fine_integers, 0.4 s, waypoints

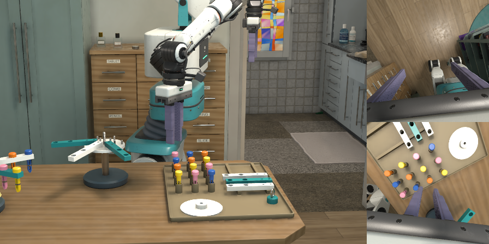R 150 -575 150, -1 0 -100, -37 -93 1, 29. L 320 190 292, 0 0 -100, 0 -100 0, 128. Base. Camera 495 -2139 620, -19 95 -25, 98 20 0
15033,-57549,14953,30820,-5864,-118,2932,32023,19036,29182,-31412,-4,-8,12800,0,0,0

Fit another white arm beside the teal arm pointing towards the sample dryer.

28429,-54218,11072,31411,301,10,2932,32015,19021,29183,-31423,-4,3,12800,-6,-2,-2
